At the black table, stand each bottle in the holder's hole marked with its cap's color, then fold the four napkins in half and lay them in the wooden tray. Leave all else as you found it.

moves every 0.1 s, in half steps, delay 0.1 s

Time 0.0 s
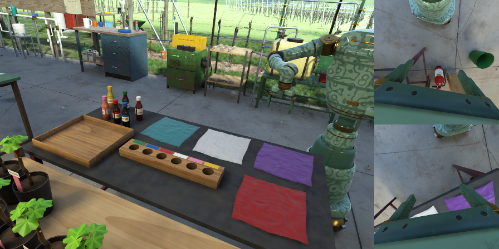C528 R632628545499600500576500435110e640572617 L728633492500600500576500436110e797588473

hold
B501499500
B502497501
R500500500 B503494501
B505491502
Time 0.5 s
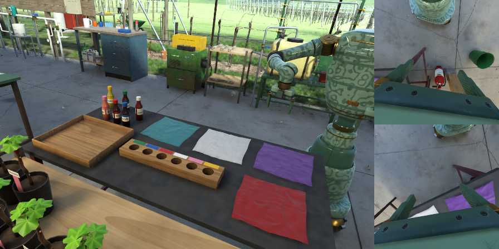C528 R631628545499600500576500435110e638572617 L727633492500600500577500436110e796588473

L499498503 B508488503
B510486503
B511483504
B512480505
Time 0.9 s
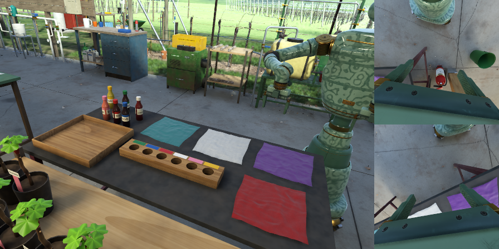C528 R625628545499600500577500436110e633572617 L722633493500600500577500436110e792588474

B514477505
B516474505
B517472506
B519470507
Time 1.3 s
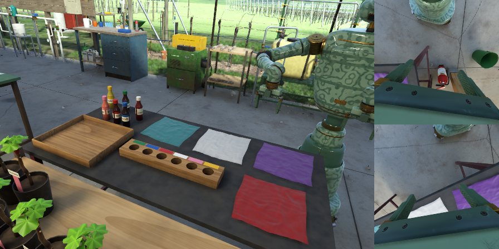C528 R613628544499600500578500437110e621572616 L711632494500600500578500438110e782588476

B521468508
B522467508
B523464508
B524462508
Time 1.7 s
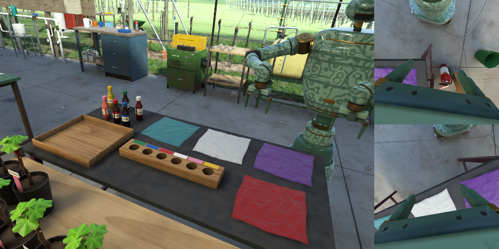C528 R597628542499600500579500439110e604572615 L696632495500600500580500440110e768588479

B524461509
B526459510
B527458510
B527457510
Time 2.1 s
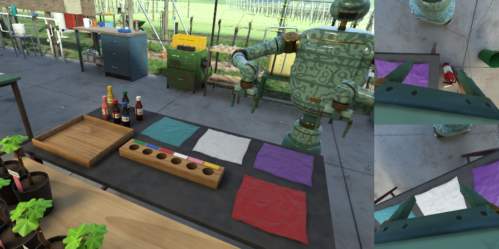C528 R578628540499600500581500441110e582572613 L678632496500600500581500442110e750588481

B528456510
R501498502 B529455510
L500500500 B529455510
B529454510
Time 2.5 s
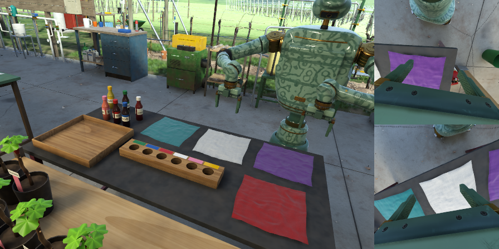C528 R556628537499600500583500444110e558572610 L657632496500600500583500444110e731588484

B529454510
B529455511
B529455511
B528455510
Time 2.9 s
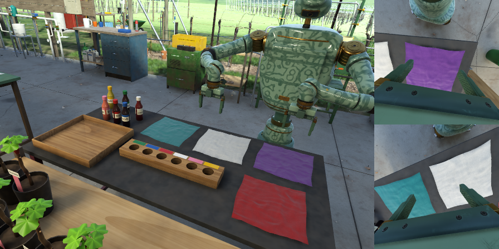C528 R533628534499600500585500447110e534572607 L636633495500600500585500447110e710588486

B528455510
B528456510
B528456510
B527457510
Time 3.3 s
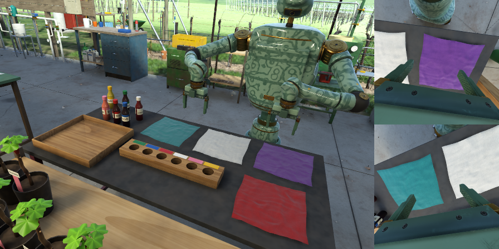C528 R512628529499600500586500449110e510572602 L616633494500600500586500450110e690588487

B526459509
B526461509
B524463509
B523464508
